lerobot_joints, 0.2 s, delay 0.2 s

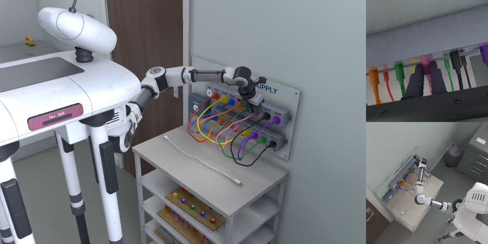R joints -31 105 82 93 -78 -83 -64, 855 -159 271, 51 0 -86, 0 -100 0, 13. Torso joints 654. Base. Camera -257 -932 924, 59 66 -47, 75 -66 0
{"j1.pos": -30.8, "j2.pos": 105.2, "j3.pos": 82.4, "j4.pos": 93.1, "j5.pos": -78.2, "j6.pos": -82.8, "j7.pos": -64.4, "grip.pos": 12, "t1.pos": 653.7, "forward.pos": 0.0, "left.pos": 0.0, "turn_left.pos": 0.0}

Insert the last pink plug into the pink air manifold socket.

{"j1.pos": -30.8, "j2.pos": 105.2, "j3.pos": 82.3, "j4.pos": 93.1, "j5.pos": -78.6, "j6.pos": -83.1, "j7.pos": -64.4, "grip.pos": 25, "t1.pos": 653.6, "forward.pos": -0.4, "left.pos": 0.1, "turn_left.pos": 0.0}
